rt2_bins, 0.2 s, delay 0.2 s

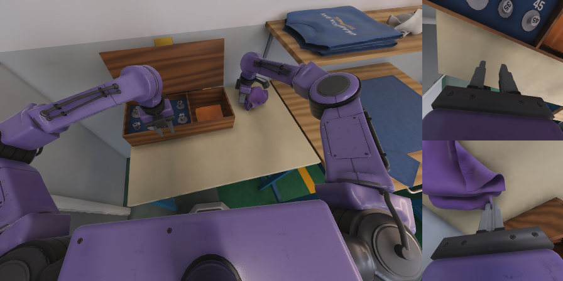R 667 -224 56, 6 0 -100, -95 32 -6, 2. L 429 133 165, 0 0 -100, 29 -96 0, 32. Base. Head -6 60. Camera 116 -6 608, 49 -5 -87, -10 -100 0

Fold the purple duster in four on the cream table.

0 115 128 143 127 127 147 255 128 128 128 128 128 128 169 128 128 128 128 128
